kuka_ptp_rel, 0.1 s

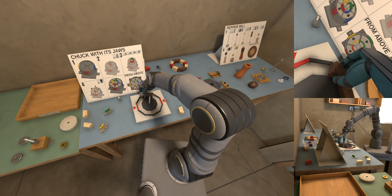R joints -17 8 10 116 11 27 -21, 425 220 899, -9 -7 -99, 77 63 -12, 19, tips 13 23 104, 18 55 105, 4 55 105. Torso joints 467. Base. Camera 12 165 1430, 59 5 -81, 8 -100 0

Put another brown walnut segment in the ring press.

PTP_REL {A1 0.80, A2 -0.95, A3 0.62, A4 2.05, A5 2.23, A6 -2.77, A7 -2.31}
GRIP(4.5)
